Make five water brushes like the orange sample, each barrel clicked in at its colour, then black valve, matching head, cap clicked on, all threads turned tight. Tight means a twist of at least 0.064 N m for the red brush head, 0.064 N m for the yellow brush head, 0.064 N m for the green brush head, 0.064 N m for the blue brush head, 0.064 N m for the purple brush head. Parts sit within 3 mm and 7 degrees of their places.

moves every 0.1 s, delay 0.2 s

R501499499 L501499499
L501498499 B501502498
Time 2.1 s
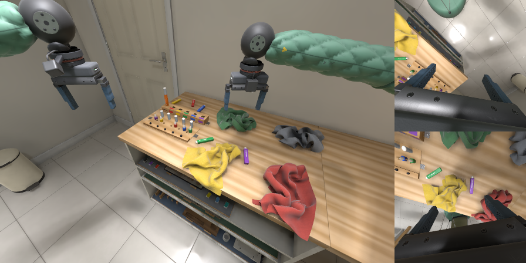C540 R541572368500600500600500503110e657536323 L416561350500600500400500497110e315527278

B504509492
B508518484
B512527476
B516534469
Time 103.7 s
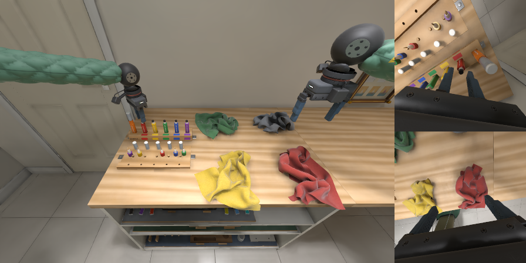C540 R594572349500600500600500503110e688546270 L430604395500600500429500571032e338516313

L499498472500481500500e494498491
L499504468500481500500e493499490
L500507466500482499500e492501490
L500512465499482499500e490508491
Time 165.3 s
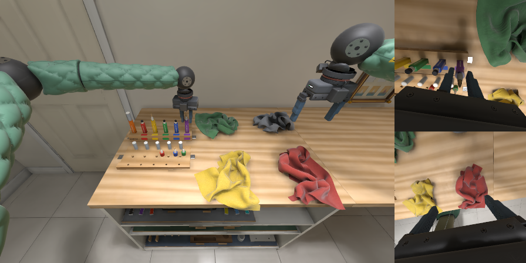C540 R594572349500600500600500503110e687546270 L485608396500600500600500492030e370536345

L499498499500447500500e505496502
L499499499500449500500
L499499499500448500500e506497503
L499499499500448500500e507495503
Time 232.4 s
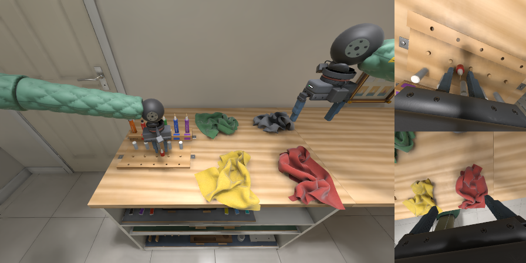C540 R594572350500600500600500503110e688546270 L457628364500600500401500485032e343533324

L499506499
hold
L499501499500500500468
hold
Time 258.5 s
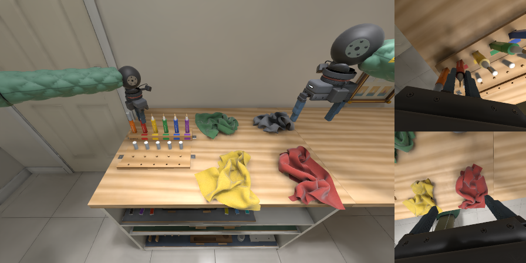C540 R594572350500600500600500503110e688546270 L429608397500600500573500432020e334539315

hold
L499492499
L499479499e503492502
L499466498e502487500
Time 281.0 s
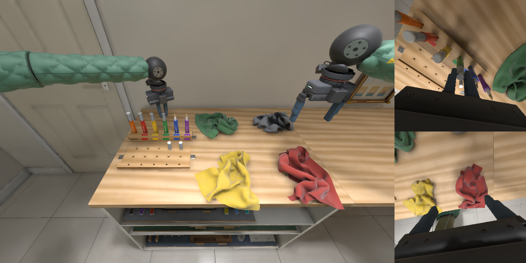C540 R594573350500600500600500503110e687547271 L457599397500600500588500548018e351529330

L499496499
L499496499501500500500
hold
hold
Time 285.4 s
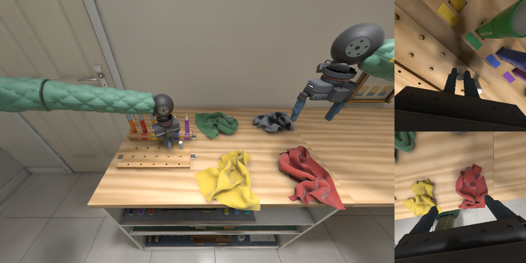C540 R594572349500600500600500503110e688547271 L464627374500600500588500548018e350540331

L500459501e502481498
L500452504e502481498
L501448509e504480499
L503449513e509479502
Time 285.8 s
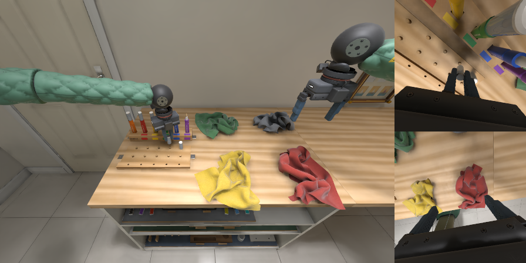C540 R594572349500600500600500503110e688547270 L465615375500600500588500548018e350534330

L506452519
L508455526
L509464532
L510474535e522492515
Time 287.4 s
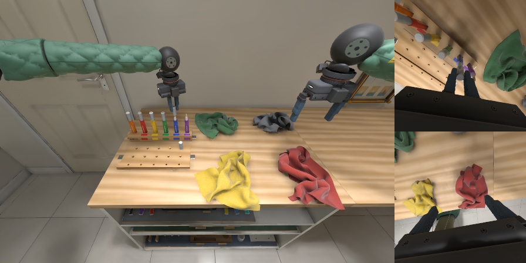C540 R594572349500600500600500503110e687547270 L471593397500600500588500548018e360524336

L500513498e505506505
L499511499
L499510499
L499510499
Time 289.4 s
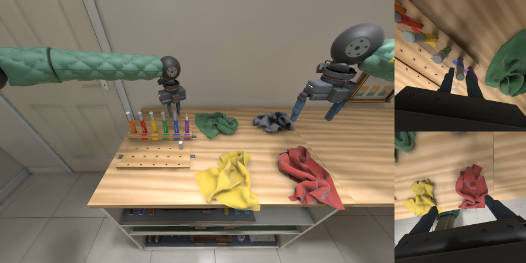C540 R594572349500600500600500503110e687547270 L471599396500600500588500548029e360527336

L501476492e503489499
L504483483
L508498473
L510515466
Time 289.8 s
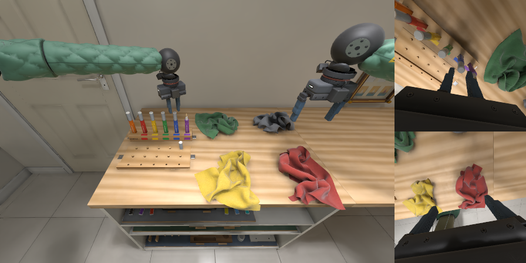C540 R594572349500600500600500503110e688547270 L472591394500600501588500548029e360523335

L510529464e502512505
L508536468e503514506
L507541474e504518508
L505543480e506523510
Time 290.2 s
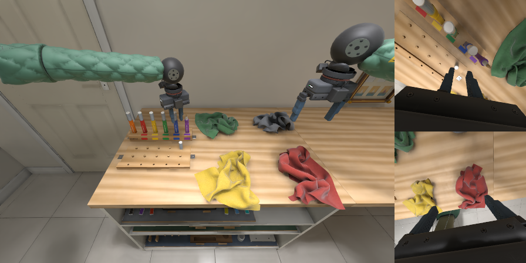C540 R594572349500600500600500503110e687547271 L476599381500600501588500548029e359524335

L503536488e505521509
L500525495e505517507
L500513498e505508505
L500505499e502505503
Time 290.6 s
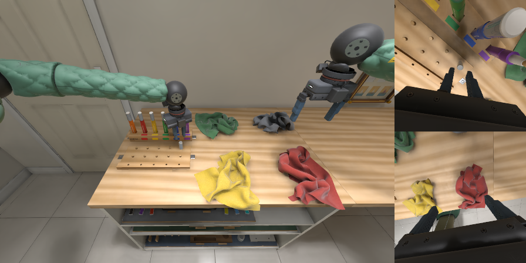C540 R594573349500600500600500503110e687547270 L478616375500600500588500548029e360532338

hold
L499499499
hold
hold
L499506499
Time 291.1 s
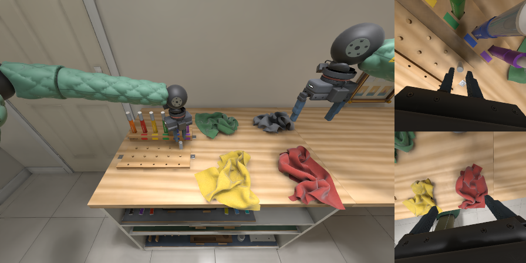C540 R594572349500600500600500503110e687547271 L478618375500600500588500548029e360533338

L500513498
L500515498
L499512499
L499511499
L499510499
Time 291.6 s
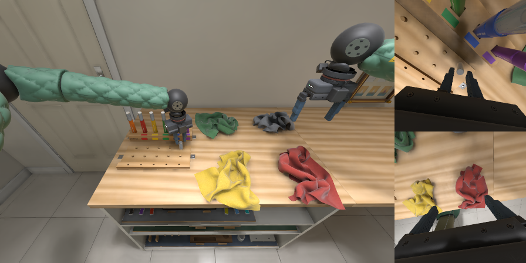C540 R594572349500600500600500503110e687547271 L478623374500600500588500548029e361536339

L499506499
hold
hold
L500498499500500500472
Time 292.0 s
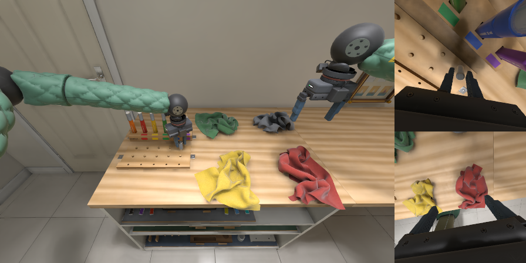C540 R594572349500600500600500503110e687547271 L478627374500600500588500548029e361539340

hold
hold
L499499499
hold
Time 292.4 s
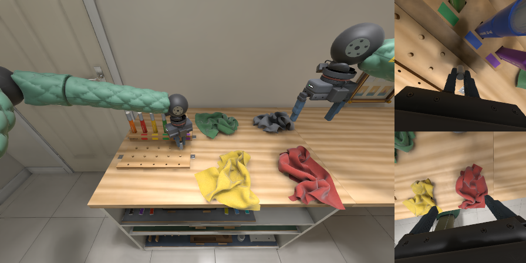C540 R594572349500600500600500503110e687547271 L478627374500600500588500548018e361539340

hold
L499487499e503494501
L499474500e501488499
L500459502e500482497
L501453503e501481497
L502448508e505477498
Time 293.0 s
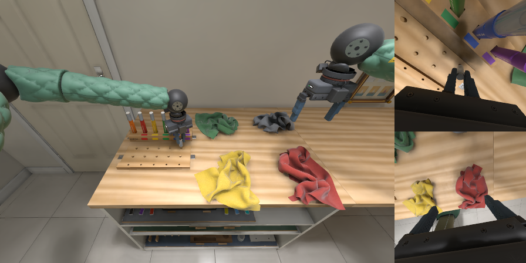C540 R594572349500600500600500503110e687547270 L478620374500600500588500548018e361536339

L503448513e508478500
L505452519e512482503
L507456526e515485506
L510463533e520489510
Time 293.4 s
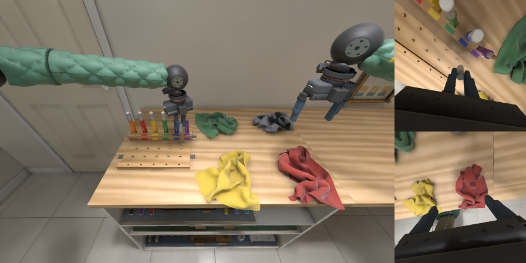C540 R594572349500600500600500503110e687547271 L480599379500600500588500548018e361525337

L510473535e523494513
L508489528e521501513
L505500518e514505510
L502504509500500499500e509506507
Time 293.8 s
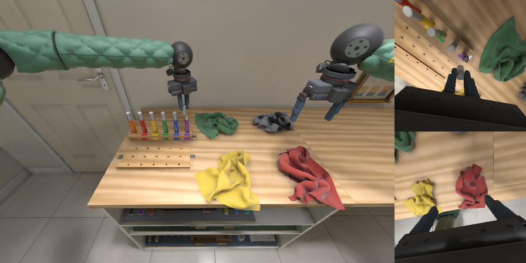C540 R594572349500600500600500503110e687547271 L484586393500600500588500548018e368520340

L500502502e506505505
hold
hold
hold
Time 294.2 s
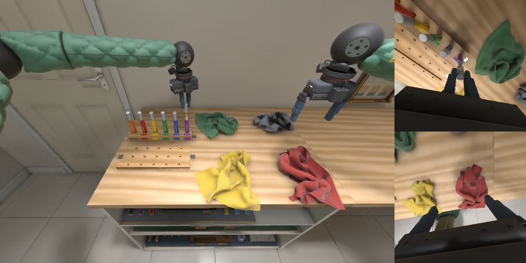C540 R594572349500600500600500503110e687547270 L485587396500600500588500548018e371520341

L499499499
L499500499
L499507499
L499515498
L499520498
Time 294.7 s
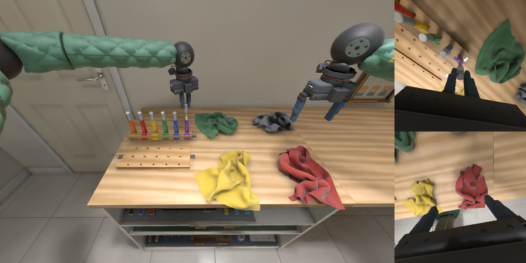C540 R594572349500600500600500503110e687547270 L485588396500600500588500548018e371520341

L499519499
L499516499
L499513499e505507505
L499511499
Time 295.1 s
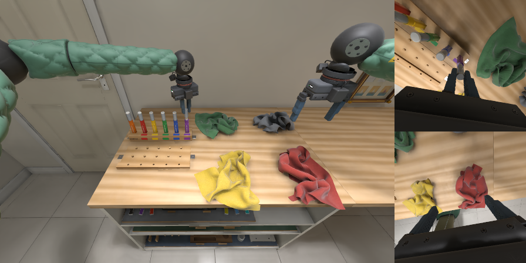C540 R594572349500600500600500503110e687547270 L485595396500600500588500548018e371525343

L499510499
hold
L499510499500500500500
hold
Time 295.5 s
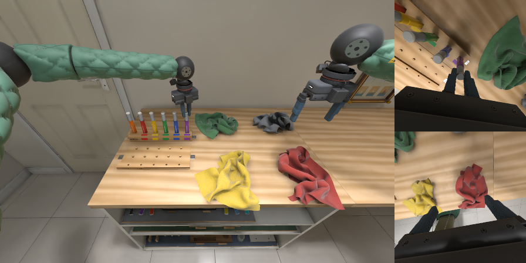C540 R594573349500600500600500503110e687547271 L485599397500600500588500548018e371526344

hold
L499503499
L499497499
L499496499
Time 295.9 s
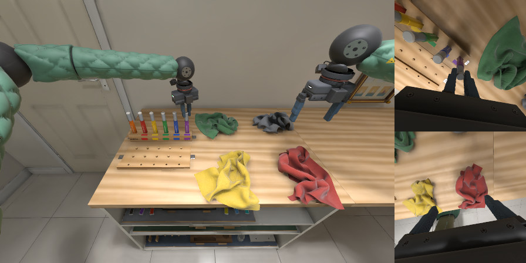C540 R594573350500600500600500503110e687547272 L485599397500600500588500548018e371526344

hold
hold
hold
L499498499
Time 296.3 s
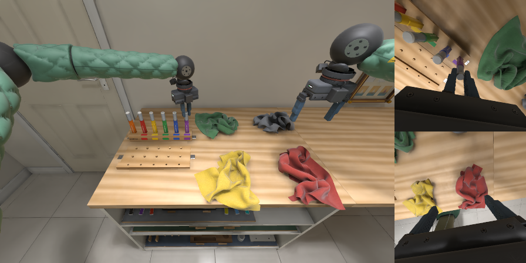C540 R594573349500600500600500503110e687547270 L485599396500600499588500548018e371526343

L499499499500500500511
hold
hold
hold
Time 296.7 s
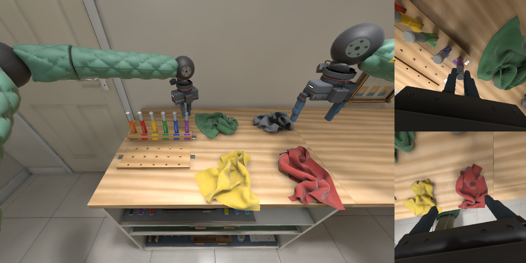C540 R594572349500600500600500503110e687547270 L485599396500600500588500548021e371526343

L499498499
L499489499
L498477497500500500540e503491499
L493467492500500500540e498484494
L487462485500500500533
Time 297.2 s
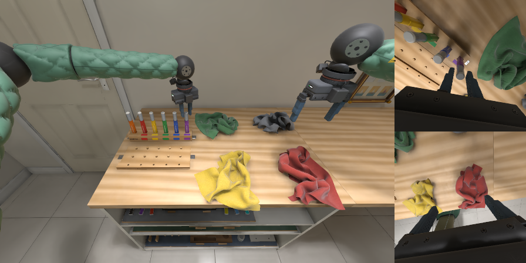C540 R594573349500600500600500503110e687547270 L485598396500600500588500548029e371526343

L481462477
L476467471
L473470468e475490479
L472473467e474490477
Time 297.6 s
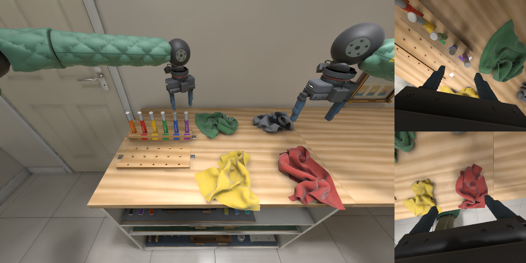C540 R594572349500600500600500503110e687547270 L480583391500600500588500548070e365518337

L472476466e475493477
L473481467e476497478
L478488473
L484495481
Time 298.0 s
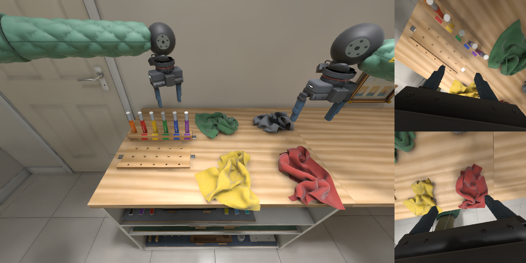C540 R594572349500600500600500503110e688547271 L469572378500600500588500548070e353514326

L492500490
L497501496
hold
hold
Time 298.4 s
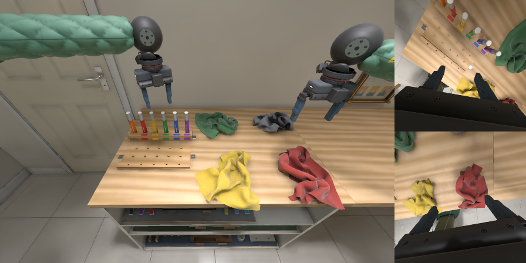C540 R594572350500600500600500503110e688547271 L463569370500600500588500548070e346514320

hold
hold
hold
hold
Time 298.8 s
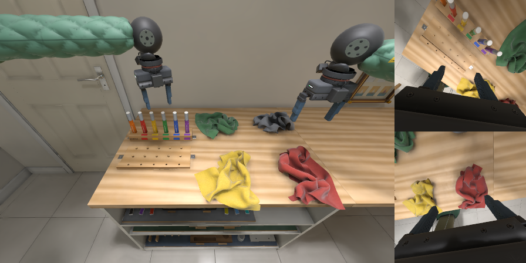C540 R594572350500600500600500503110e688547271 L463570369500600500588500548070e346514320

hold
hold
hold
hold
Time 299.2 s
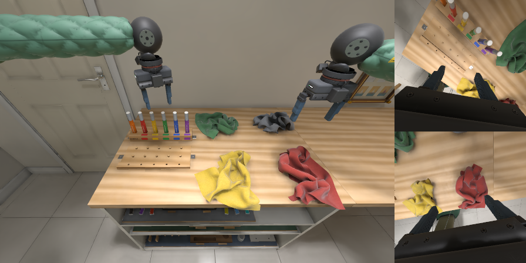C540 R594572350500600500600500503110e688547271 L463570369500600500588500548070e346514320

done
